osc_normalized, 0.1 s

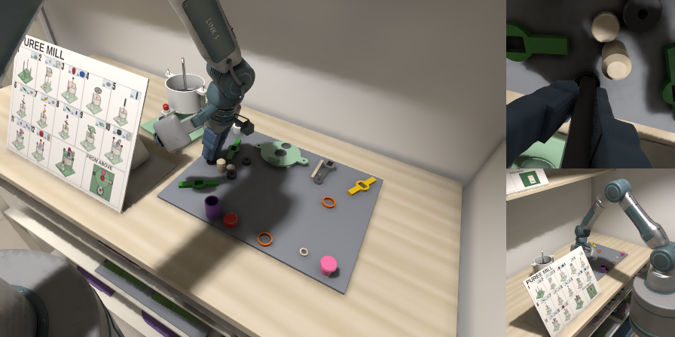R 570 73 42, -1 26 -97, -100 -5 0, 13. Base. Camera 113 -322 546, 64 36 -68, 54 -84 6

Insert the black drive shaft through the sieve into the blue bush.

[0.001, 0.000, 0.021, 0.000, 0.000, 0.000, 0.83, 0.000, 0.000, 0.000]
